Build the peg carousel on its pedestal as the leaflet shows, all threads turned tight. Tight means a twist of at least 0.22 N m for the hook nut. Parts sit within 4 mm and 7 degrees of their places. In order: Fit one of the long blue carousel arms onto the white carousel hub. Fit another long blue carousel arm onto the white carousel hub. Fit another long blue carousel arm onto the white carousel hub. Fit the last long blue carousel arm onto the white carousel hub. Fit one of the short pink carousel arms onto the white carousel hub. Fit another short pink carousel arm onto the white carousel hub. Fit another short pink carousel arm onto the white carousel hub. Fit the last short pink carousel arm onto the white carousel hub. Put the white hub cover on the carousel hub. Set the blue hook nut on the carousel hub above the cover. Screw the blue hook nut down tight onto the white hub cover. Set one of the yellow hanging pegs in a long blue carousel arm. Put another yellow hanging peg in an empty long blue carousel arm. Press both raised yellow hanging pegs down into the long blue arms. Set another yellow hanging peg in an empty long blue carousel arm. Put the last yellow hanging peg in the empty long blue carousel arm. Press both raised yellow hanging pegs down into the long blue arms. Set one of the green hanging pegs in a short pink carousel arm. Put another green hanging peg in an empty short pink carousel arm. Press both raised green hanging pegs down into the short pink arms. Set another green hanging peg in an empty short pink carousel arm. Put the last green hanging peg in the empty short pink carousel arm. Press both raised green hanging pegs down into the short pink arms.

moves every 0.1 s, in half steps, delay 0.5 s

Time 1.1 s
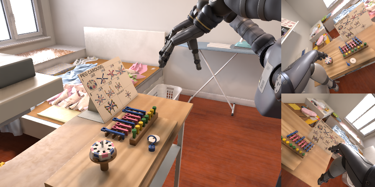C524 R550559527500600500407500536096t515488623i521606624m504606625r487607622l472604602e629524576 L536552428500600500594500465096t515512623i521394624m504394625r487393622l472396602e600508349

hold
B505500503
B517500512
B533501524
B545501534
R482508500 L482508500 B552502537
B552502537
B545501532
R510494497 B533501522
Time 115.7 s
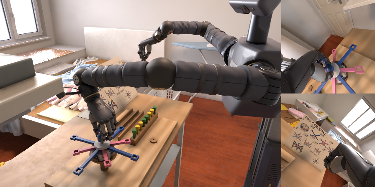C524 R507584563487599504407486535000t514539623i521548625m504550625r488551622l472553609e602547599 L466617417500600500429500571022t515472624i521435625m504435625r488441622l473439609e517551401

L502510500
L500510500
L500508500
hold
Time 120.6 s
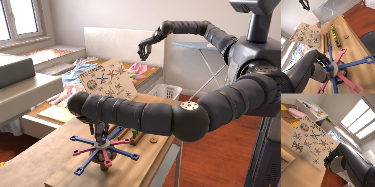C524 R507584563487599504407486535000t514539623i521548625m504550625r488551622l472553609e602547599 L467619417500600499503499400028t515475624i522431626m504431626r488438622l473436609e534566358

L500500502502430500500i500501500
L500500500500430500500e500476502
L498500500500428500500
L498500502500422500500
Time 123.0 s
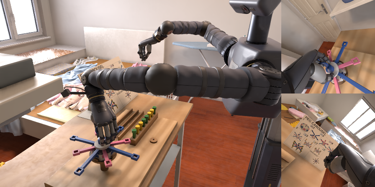C524 R507584563487599504407486535000t514539623i521548625m504550625r488551622l472553609e602547599 L466619418500600500451500587034t515478624i521429626m504429626r487429622l473427609e517554396

Lt500499499i500502499m500501499r500506500l500507500
L500502500500504500500t500494499i500504499m500502499l500506500
L498502502500524500500t501489497i499506498m500503498
L498502502500548500500t501487497i499508498
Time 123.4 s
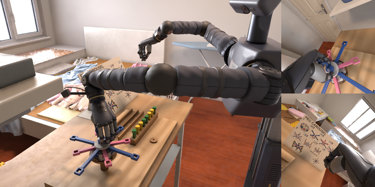C524 R507584563487599504407486535000t514539623i521548625m504550625r488551622l472553609e602547599 L466620418500600500452500588025t515474625i521434626m504434626r487434622l473431609e517554396

L500502500500574500500e511470462
L500500500500594500500i500509498m500505499r500501500l500501500
L502500500500604500500t499488497
L502502500500606500500e529474426
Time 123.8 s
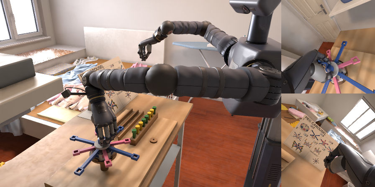C524 R507584563487599504407486535000t514539623i521548625m504550625r488551622l472553609e602547599 L466620418500600500459500591022t516472624i521435626m504435625r488440622l472438609e517553395

L502502500500604500500
L502502500500604498500e540488418
L502502500500606498500
L502502500502606500500
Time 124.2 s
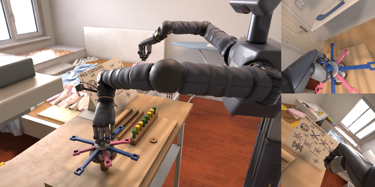C524 R507584563487599504407486535000t514539623i521548625m504550625r488551622l472553609e602547599 L466620418500600499524501597021t516472624i521435626m504435626r488441622l472439609e521547384

L504502500502602500500e552530417
L502502498500598500500
L502502498500588500500
L502502498502576498500
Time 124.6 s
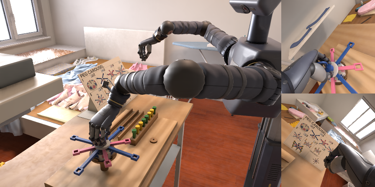C524 R507584563487599504407486535000t514539623i521548625m504550625r488551622l472553609e602547599 L466620418500600499587500550021t516472624i521436626m504435626r488441622l472440609e530545367

L500502496502568498500
L500502496502564498500
L500502496500564500500
L500502496500564500500e494540499
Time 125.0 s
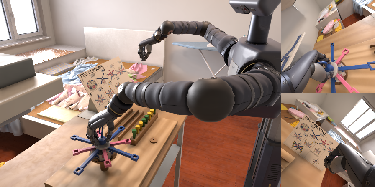C524 R507584563487599504407486535000t514539623i521548625m504550625r488551622l472553609e602547599 L467620418499600499598500478021t516472624i521435626m504435626r488441622l472440609e540550352

L500502496500568498500e487554506
L500502498500574498500e480558515
L500502498500578500500
L498502496500588500500
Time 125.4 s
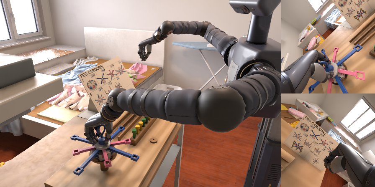C524 R507584563487599504407486535000t514539623i521548625m504550625r488551622l472553609e602547599 L467620418499600500575500433021t516472624i521435626m504435626r488441622l472440609e542553350

L498502496500600498500
L498502498500606498500t498489497i499509497m501505498
L498502498500604500500
L498502498500588500500e452498597
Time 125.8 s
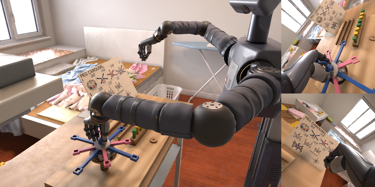C524 R507584563487599504407486535000t514539623i521548625m504550625r488551622l472553609e602547599 L467620418499600500529500404021t516472624i521435626m504435626r488441622l472440609e538564353

L498502498498564498500
L498500500496536500500
Ri500502500 L500500500496514500500
hold
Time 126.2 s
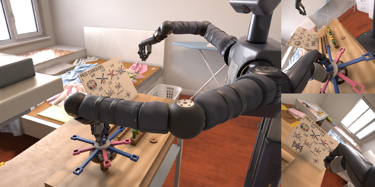C524 R507584563487599504407486535000t514539623i521548625m504550625r488551622l472553609e602547599 L467620417500600502447501415021t516472624i521435626m504435626r488441622l472440609e525568370

hold
L500498500500482500500t499490497i500507498m500504498
L500494500500460500500t499496499i500503499m500502499e520494451
L500496498500432500500t501500500i500499500m500499500
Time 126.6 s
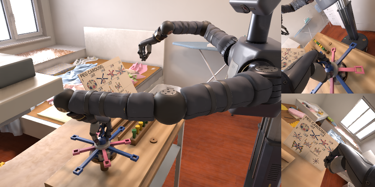C524 R507584563487599504407486535000t514539623i521548625m504550625r488551622l472553609e602547599 L467620417500600501429501429021t515472624i521436625m504435625r488441622l472440609e521567381

L500496498500408500500t502502500i500498500m500499500r500498500l500498500
L500496500500396500500t501503500i499497500m500497500r500496500l500496500e562488399
L502498500500394500500t500504500i499496500m500497500r500495500l500495500
L500498500500402502500t500504500i499495500m500496500r500490500l500490500e556478431
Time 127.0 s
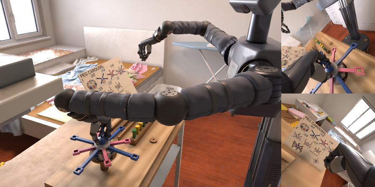C524 R507584563487599504407486535000t514539623i521548625m504550625r488551622l472553609e602547599 L467620418500600500446500416023t514473624i522436625m504434625r488441622l472440609e522567376

L500500502502412502500r500490500l500490500
L500500502502420502500t500501500i500499500e532470468
L502500502500426500500
L500498502500430500500
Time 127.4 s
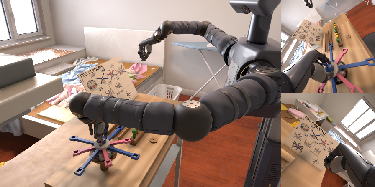C524 R507584563487599504407486535000t514539623i521548625m504550625r488551622l472553609e602547599 L467620417501600499510499400029t515475624i521431626m504431626r488438622l472436609e535565357

L500500502500432500500e504476500
L498500502500432500500
L498498502500430500500
L498498502500426500500e479488523
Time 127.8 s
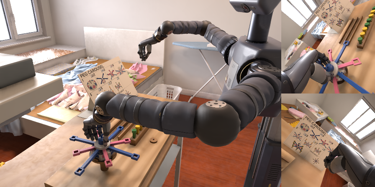C524 R507584563487599504407486535000t514539623i521548625m504550625r488551622l472553609e602546599 L467620417500600499566500425034t515478624i521428626m504428626r487428622l472426609e542559349

L498500500500414500500
L498500500500402500500e456486552
L496500502500396500500
L496500502500394500500
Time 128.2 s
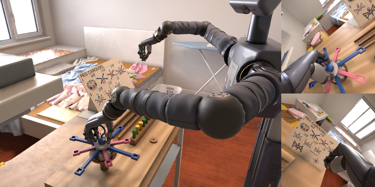C524 R507584563487599504407486535000t514539623i521548625m504550625r488551622l472553609e602547599 L467620418500600500597499474034t515478624i521429626m504428626r487428622l472426609e541555350

L498502500498392500500e448498585
L500500498498392498500
L500500500500394498500
L500502500500394498500e466512583
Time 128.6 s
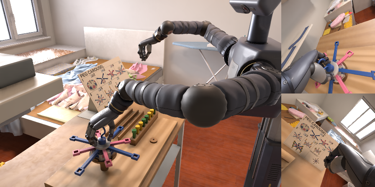C524 R507584563487599504407486535000t514539623i521548625m504550625r488551622l472553609e602547599 L466619418500600501589500546034t515478624i521429626m504428626r487428622l472426609e533553360

L500502500500394498500e473488588
L500500500500398500500e480480583
L500498500500420500500e488490562
L502498500500446500500
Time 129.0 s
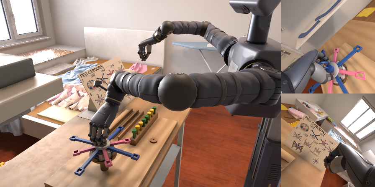C524 R507584563487599504407486535000t514539623i521548625m504550625r488551622l472553609e602547599 L466619418500600500538500593034t515478624i521429626m504428626r487428622l472426609e522554378

L502498498500472500500
hold
hold
hold
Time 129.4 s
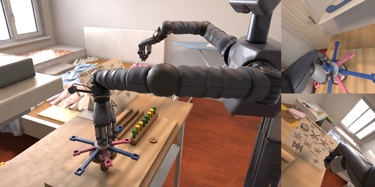C524 R507584563487599504407486535000t514539623i521548625m504550625r488551622l472553609e602547599 L466619418500600500462500592034t515478624i521429626m504428626r487428622l472426609e518552394

L500502502t500494500i500506499m500506499r500506500l500505500
L498504500
L498504500t500495500i500505500m500506500r500506500l500505500
L500504500t500496500i500499500m500505500r500506500l500505500
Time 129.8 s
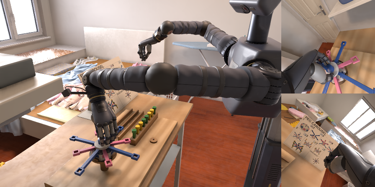C524 R507584563487599504407486535000t514539623i521548625m504550625r488551622l472553609e602547599 L466619418500600500455500589034t515478624i521429626m504428626r487428622l472426609e517553396

Ri501503500 L500504500t500497499i500501500m500500499
L500504500500504500500t501493498i500503499m500501499l500503500
L500502502500524500500t501488497i500506499m500502499
L500500500500548500500t501490498i500505499
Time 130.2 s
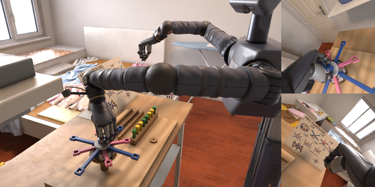C524 R507584563487599504407486535000t514539623i521548625m504550625r488551622l472553609e602547599 L466620418500600500455500589025t515473624i521433625m504433625r487434622l472431609e517554396

L500500500500574500500t500491498m500504499
L502500498500594500500t499490497i500507498m500505498r500501500l500502500e519466443
Ri500502500 L502502498500604500500m501505499
L500502500500606500500e531472426
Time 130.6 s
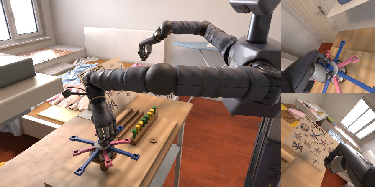C524 R507584563487599504407486535000t514539623i522548625m504550625r488551622l472553609e602547599 L466620418500600500467500594022t516470624i521433625m504433625r488438622l472435609e517553395

L500500500500606500500
L502502500500606500500
L502502500502606500500e548500413
L502502500502606500500e552518413
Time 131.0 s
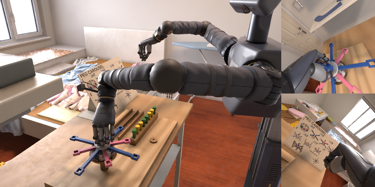C524 R507584563487599504407486535000t514539623i522548625m504550625r488551622l472553609e602547599 L466620418500600499528500596021t516471624i521434625m504434625r488439622l472437609e521547384

L502502498500602500500
L502502498500598500500
L500502498502586500500
L500502498502572498500
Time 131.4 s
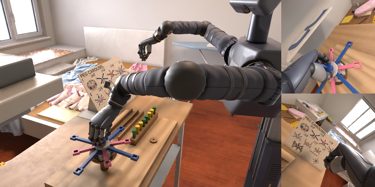C524 R507584563487599504407486535000t514539623i521548625m504550625r488551622l472553609e602547599 L466620418500600500589500546021t516471624i521434625m504434625r488439622l472437609e530545366

L500502498500564498500
L500502498500564500500
L498502498500564500500e503530492
L498502498500562500500e494546499
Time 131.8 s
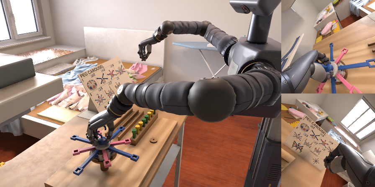C524 R507584563487599504407486535000t514539623i521548625m504550625r488551622l472553609e602547599 L467620418500600500597500474021t516471624i521434625m504434625r488439622l472437609e540549352

L500502498500564500500e490552503
L500502498500574500500t498489497
L498502498500580500500
L498502498500588500500
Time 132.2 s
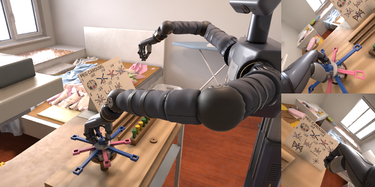C524 R507584563487599504407486535000t514539623i521548625m504550625r488551622l472553609e602547599 L467620418500600500569500428021t516471624i521434625m504434625r488439622l472437609e542554350

L498502498500600500500
L498502498500606500500e433512593
L498502500498608500500
L498500500498596500500
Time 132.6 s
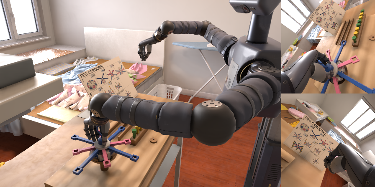C524 R507584563487599504407486535000t514539623i521548625m504550625r488551622l472553609e602547599 L467620418500600500528500404021t516471624i521434625m504434625r488439622l472437609e538563353

L498500500498572498500
L500500502498546498500
hold
L500500500496506500500
